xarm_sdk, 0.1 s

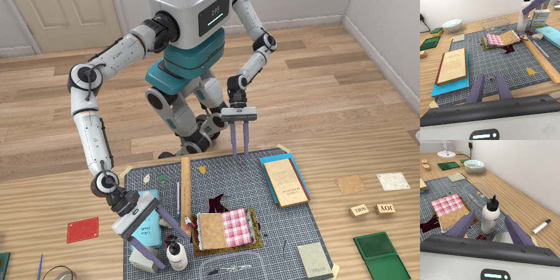R 500 -722 859, 82 -1 -57, -1 -100 0, 88. L 470 -296 804, 51 -64 -57, -79 -62 0, 32. Camera 722 -847 1672, -35 49 -80, 82 58 0
right.set_servo_cartesian([500.5, -722.0, 859.3, 179.7, -55.0, -0.5])
right.set_gripper_position(587)
left.set_servo_cartesian([470.0, -295.7, 804.5, -179.7, -55.1, -52.2])
left.set_gripper_position(210)

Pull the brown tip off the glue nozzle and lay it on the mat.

right.set_servo_cartesian([488.4, -722.0, 872.2, 180.2, -55.2, -0.8])
left.set_servo_cartesian([465.2, -290.5, 817.5, -179.8, -55.0, -52.1])
